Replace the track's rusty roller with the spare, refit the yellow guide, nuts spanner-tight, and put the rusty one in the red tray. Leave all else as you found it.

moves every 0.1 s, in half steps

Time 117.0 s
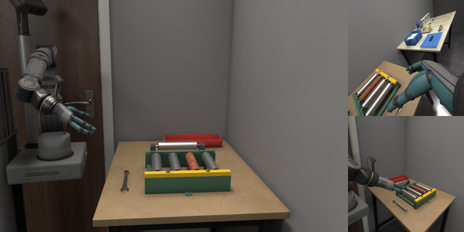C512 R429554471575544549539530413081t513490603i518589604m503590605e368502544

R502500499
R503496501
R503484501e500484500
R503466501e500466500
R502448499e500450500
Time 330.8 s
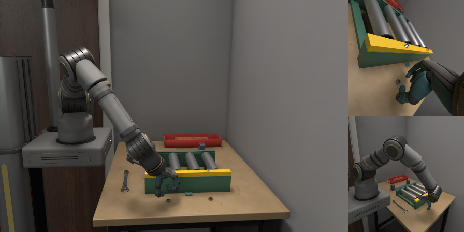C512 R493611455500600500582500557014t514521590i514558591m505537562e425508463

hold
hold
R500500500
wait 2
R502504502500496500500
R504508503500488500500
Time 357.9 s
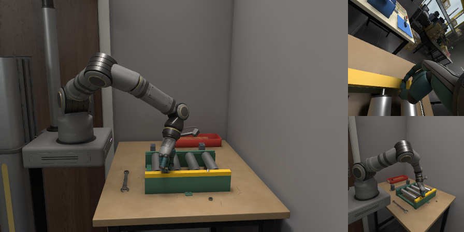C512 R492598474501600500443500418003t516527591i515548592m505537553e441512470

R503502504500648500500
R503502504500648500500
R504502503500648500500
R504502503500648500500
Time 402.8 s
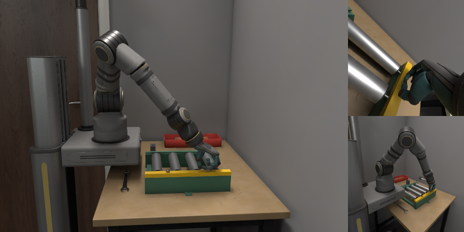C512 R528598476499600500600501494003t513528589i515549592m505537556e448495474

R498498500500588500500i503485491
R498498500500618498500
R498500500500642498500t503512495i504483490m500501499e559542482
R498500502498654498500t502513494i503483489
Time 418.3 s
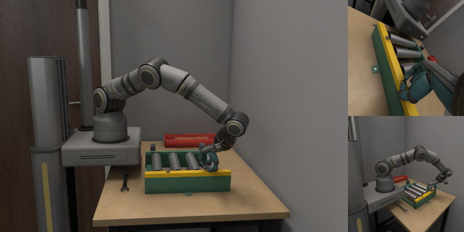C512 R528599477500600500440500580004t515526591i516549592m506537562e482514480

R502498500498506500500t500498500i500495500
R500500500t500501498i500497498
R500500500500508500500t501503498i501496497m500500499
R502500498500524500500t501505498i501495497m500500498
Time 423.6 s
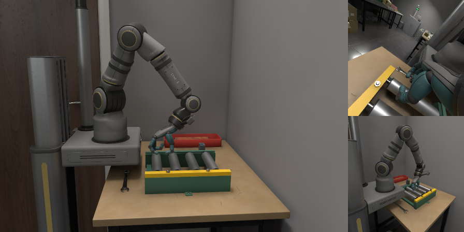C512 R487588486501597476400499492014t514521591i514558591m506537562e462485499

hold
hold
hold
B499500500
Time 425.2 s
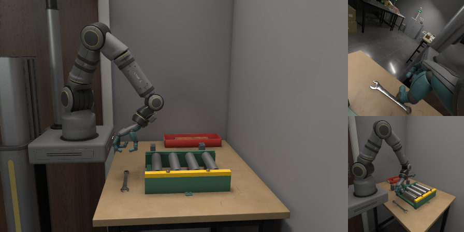C512 R454588493501597475401498488014t514521591i514558591m506537562e429484506

hold
hold
hold
R500508500
R500518500
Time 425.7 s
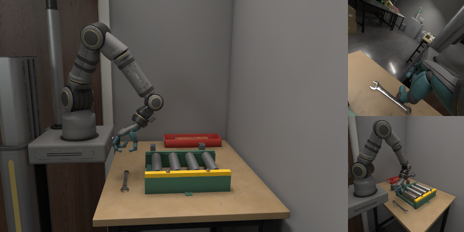C512 R454588493501597475401498488014t514521591i514558591m506537562e429484506

R498536500
R498554500
R498570502
R496580501
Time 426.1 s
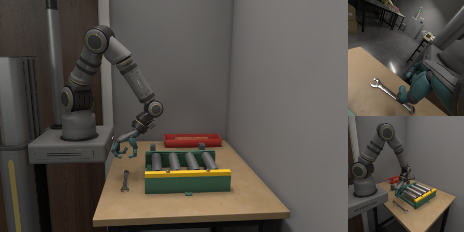C512 R453596493501597475401498488014t514521591i514558591m506537562e434488503

R496582501
R496578501
R498560502
R498542500
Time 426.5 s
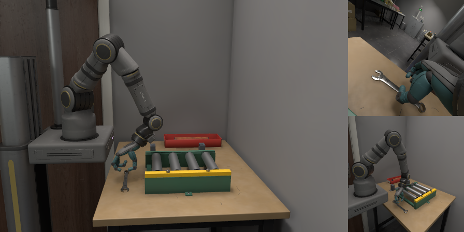C512 R453608493501597475401498488014t514521591i514558591m506537562e442496498

R500524500
hold
R500504500
hold
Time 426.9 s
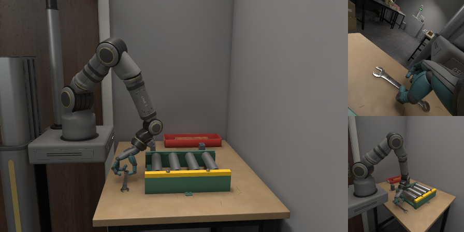C512 R453611493501597475401498488014t514521591i514558591m506537562e444498498

hold
R500504500
R500510500
R500522500
R502530500
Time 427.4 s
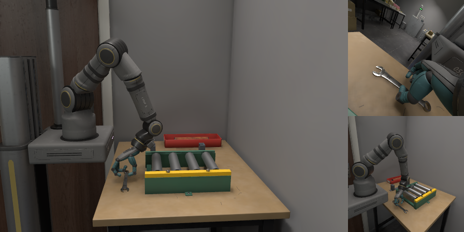C512 R453613493501597475401498488014t514521591i514558591m506537562e445499497

R500532500
R500526500
R500518500
R502512500
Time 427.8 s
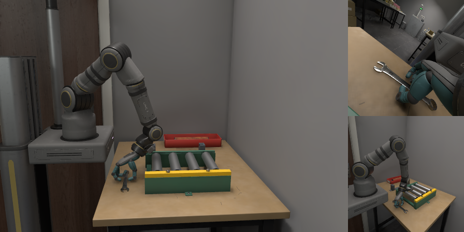C512 R453617493501597475401498488014t514521591i514558591m506537562e448502497

hold
hold
hold
Rt501504500i501495500
hold
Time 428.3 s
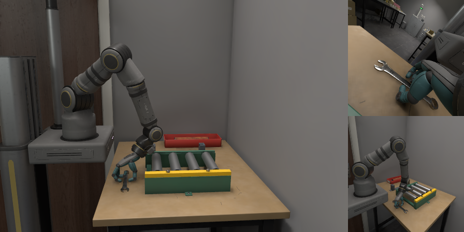C512 R453618493501597476401498488013t514522590i514557591m506537562e448503496

Ri500495500
Rt500503500i500495500
Ri501495500
Rt500502500i501495500
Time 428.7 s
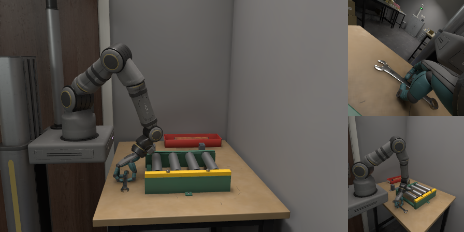C512 R453618493501597476401498488005t515526590i515550592m506537562e448503496

Rt500503500i501495500
Rt500500499i500499499
Rt500502499i500498498m500500498
Rt500502498m500500497
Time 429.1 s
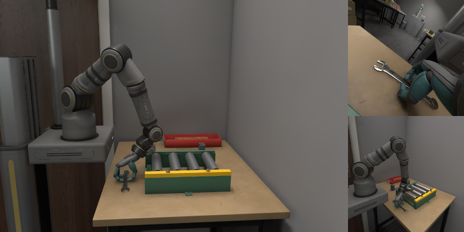C512 R453618493501597476401498488004t515526590i515548591m506537561e448503496

R500500498t500504499i500496499
Rm500500497
Rm500500497
hold
Rm500500497
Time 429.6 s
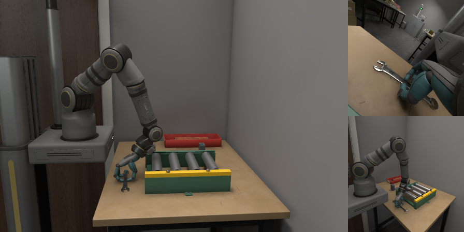C512 R453618493501597475401498488003t515526590i515548592m506537557e448503496

hold
hold
R500498500m500501498
R500496500
R500490500
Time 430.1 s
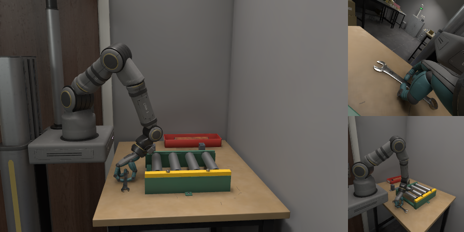C512 R453617493501597475401498488004t515526590i515548592m506538554e448503496

R500482500t501505498i501495498
R500472500
R500466500t501504499i501497499m500499501
R502466500t500503499m500499502
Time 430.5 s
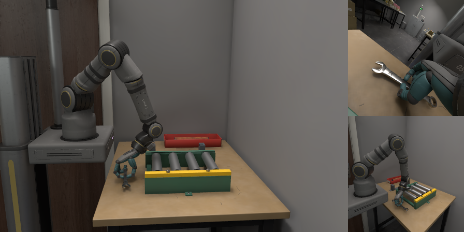C512 R453613493501597476401498488003t515526591i516547592m506537554e446500497

R500472500
R500482500t501504498
hold
Rt501505498i500497498
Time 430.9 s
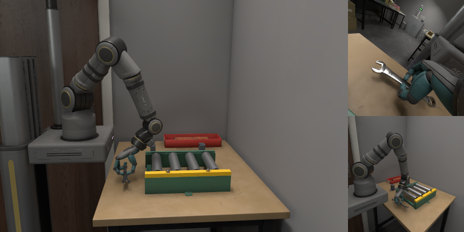C512 R453611493501597475401498488003t515526591i516547592m506537556e444497498

Ri500496498
Rm500500499
hold
hold
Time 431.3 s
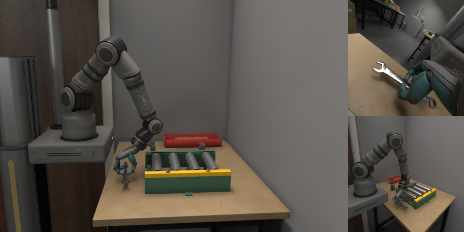C512 R453611493501597475401498488003t515526591i515547592m506537555e444497498

R500490498501502496500m500501499
R500478498501506492500
R498456498504512484500
R498436500507518477500
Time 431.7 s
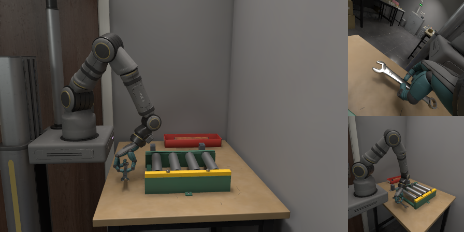C512 R453607493505597476400504492003t515526591i515547592m506538554e440494499

R496420499508522471500
R498414500509524467500
R505418497506528469500
R513428492506534473500
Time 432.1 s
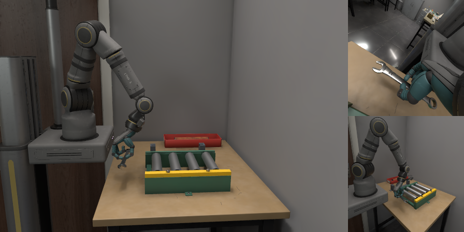C512 R453595493518596479402519504003t515526591i515547592m506538554e424482506

R530450486503546480500
R547468478502556488500
R562484474501564494500
R569494471500568498500
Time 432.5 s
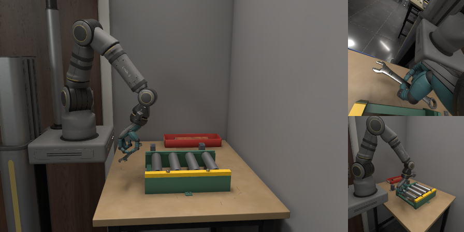C512 R460588490519595474411528535003t515526591i515547592m506538554e421481508

R571498471500570500500
R569500471500570500500
R569500471500570500500
R567500471500570500500
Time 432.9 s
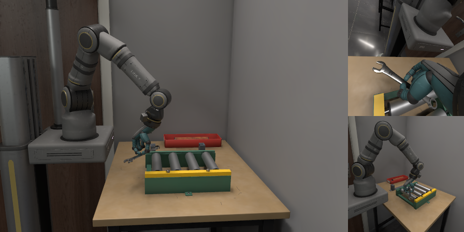C512 R471588485507595469431527567003t515526591i515547592m506538554e428487499

R562500472500570500500
R560500472500570498500
R558500474500570498500
R558500474500570498500
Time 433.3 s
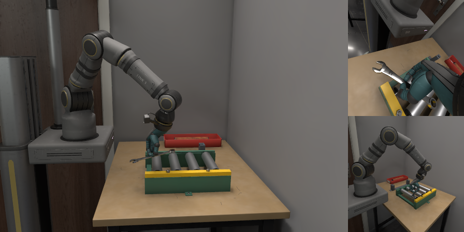C512 R480588480495595468462528588003t515526591i515547592m506538554e434492494

R558500476498570500500
R556500475498570500500
R556502475496570499500t501506497
R556502473494572499500
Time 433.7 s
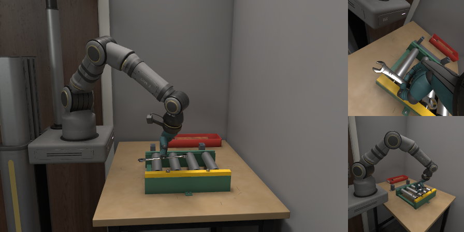C512 R488588477484594471493528596003t515526591i515547592m506538554e437497491

R556504473492570501500
R556506475490570501500
R556508475490570503500
R558508476488570502500
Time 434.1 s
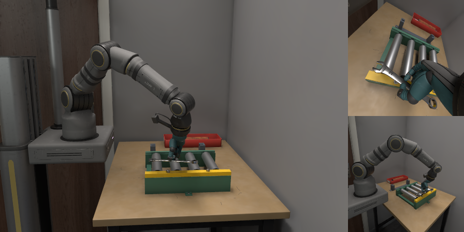C512 R497589473471593475534534588003t515526591i515547592m506538554e441501490

R558508476486570502500
R556508473486568502500
R554508473486566502500
R552508477486562502500
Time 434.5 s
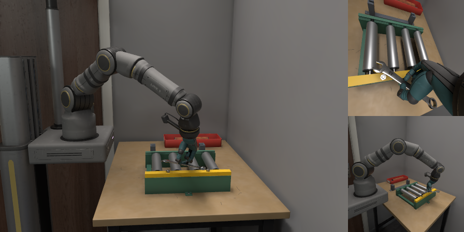C512 R506591469461590481563541566003t515526591i515547592m506538554e446505490

R543508482488552502500
R530506486492538503500
R517502492496522501500
hold
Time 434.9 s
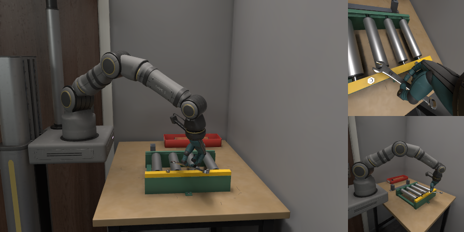C512 R510592467457589486574544550003t515526591i515547592m506538554e449508491

hold
hold
hold
B504499500
B515496500
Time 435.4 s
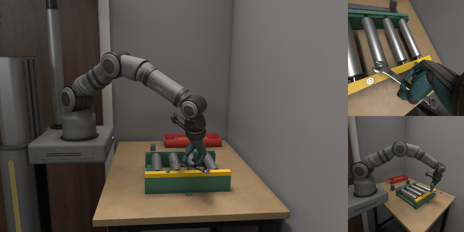C512 R511591467457589486575544549003t515526591i515547592m506538554e450508492

B531492499
B545488499
Ri500497499 B553486499
B554486499
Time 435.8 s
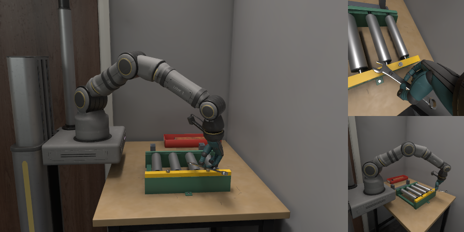C512 R524592464457589486575544549003t515526591i515547592m506538554e466508488

B548487498
B537490499
B523494500
hold
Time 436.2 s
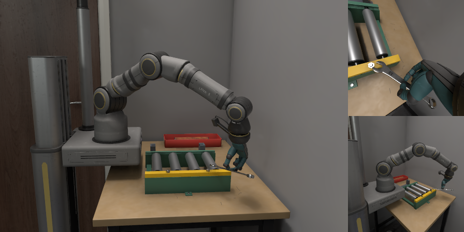C512 R544592460456589486575544549003t515526591i515547592m506538554e482508485

hold
hold
hold
hold
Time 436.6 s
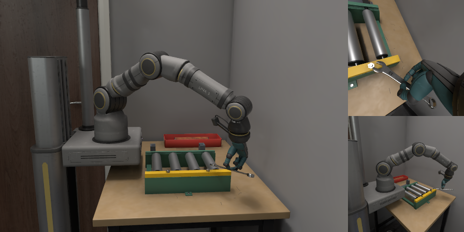C512 R544591460457589486575544549003t515526591i515547592m506538554e483508485

hold
hold
R498502502503500496500
R496506503505498493500
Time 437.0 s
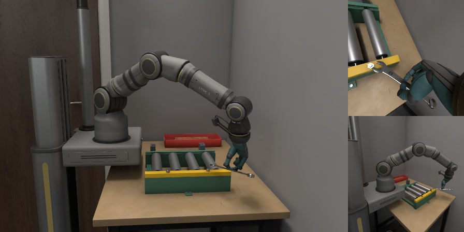C512 R544592460457589487575543549003t515526591i515547592m506538554e482508485

R495510505508498489500
R493512507508498487500
R493512507
R493510507
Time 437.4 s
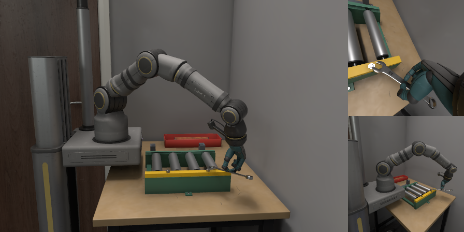C512 R543594461463592489577537552003t515526591i515547592m506538554e480507484

R495508505502500498500
R497508504
R498508502
R500508500
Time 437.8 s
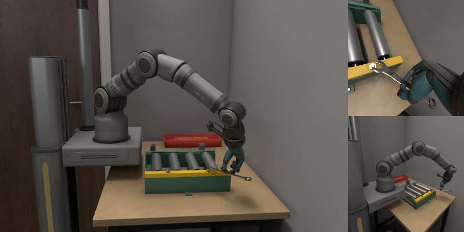C512 R542595462463592490577536552003t515526591i515547592m506538554e480507483

hold
hold
R500500500
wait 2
R498500502
R496500501500500498500
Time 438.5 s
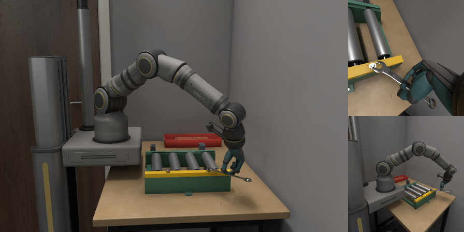C512 R542596462463592490577536552003t515526591i515547592m506538554e480507483

R496500499504498497500
R496500499509498493500
R496502497515496490500
R496502497520496485500
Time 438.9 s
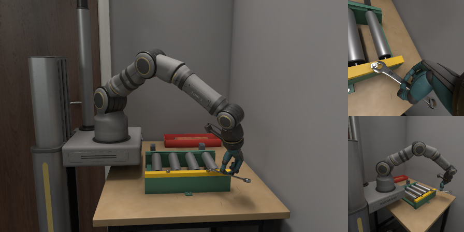C512 R542596462465593492578533553003t515526591i515547592m506538554e479507481

R497504496525498481500
R495504495527500479500
R497506496529500480500
R496504497527498481500
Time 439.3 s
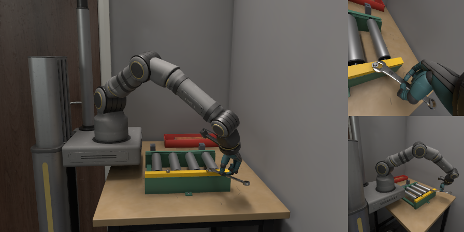C512 R541597462476597507580516558003t515526591i515547592m506538554e475509475

R494504497518502486500
R492502497507506495500
R497502504498502502500
R503500508493494505500
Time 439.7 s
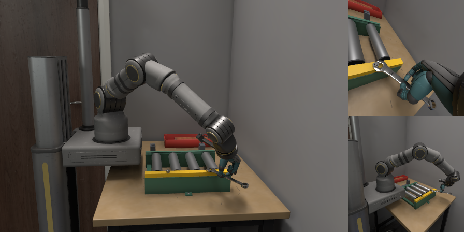C512 R541598461481597514581508558003t515527591i515547592m506538554e472511473

R501500508493498507500
R496500503493504505500
R496500503497502506500
R499502506499494504500
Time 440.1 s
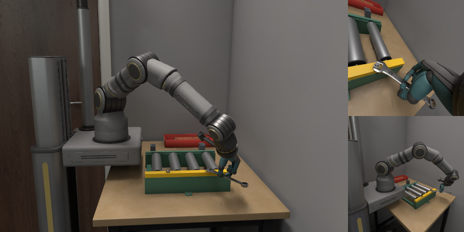C512 R540598462478597510581512557003t515527591i515547592m506538554e473510474

R499502506502496502500
R496504501502502502500
hold
R496502501502502502500
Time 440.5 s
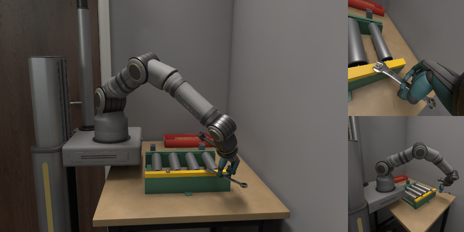C512 R540599463477597511580513558003t515527591i515547592m506538554e474510474

hold
R500500502500498502500
hold
hold
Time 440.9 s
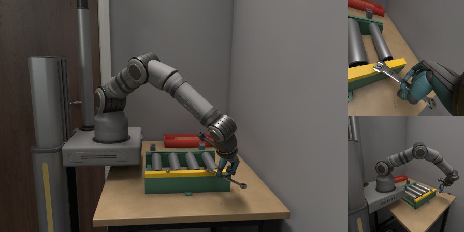C512 R540599463476596511580514559003t515527591i515547592m506538554e474510474

hold
R491496495495518495500t502507496i501495497
R481492489489536492500t502508496i501494497m500500499
R470492482486556498500
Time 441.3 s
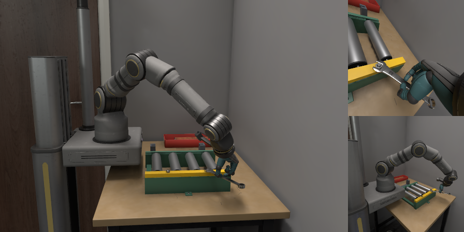C512 R538598462479597510586513549003t515527591i515547592m506538554e472508475

R462494481489568507500
R456498482491576519500m500500499
R453500486494578529500t501506497i501495497
R453502490496578544500t500502499i500498499
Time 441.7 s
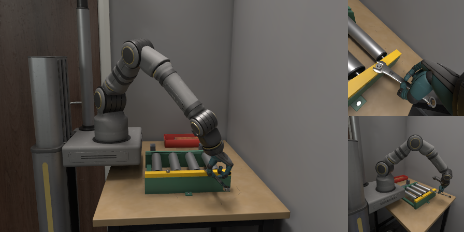C512 R532598459474595515596525511002t515528590i515549593m506538553e468499480

R454502494501574553500t500499500i500499500m500500501
R458500498502568543500t500496501i500501500
R462498501502560527500t500495501i500500499
R461500503500554512500t500495501i500500499
